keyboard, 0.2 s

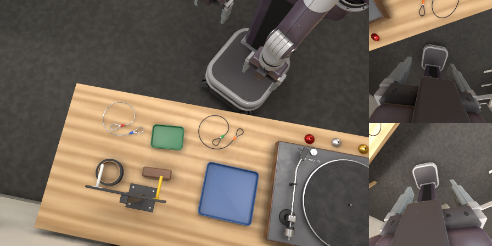R 85 829 567, 0 100 0, -78 0 63, 94. L 239 881 357, 0 100 0, -78 0 63, 94. Base. Camera 1888, 0 97 23, 100 0 0

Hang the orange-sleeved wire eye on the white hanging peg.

B 40 -47 0.0
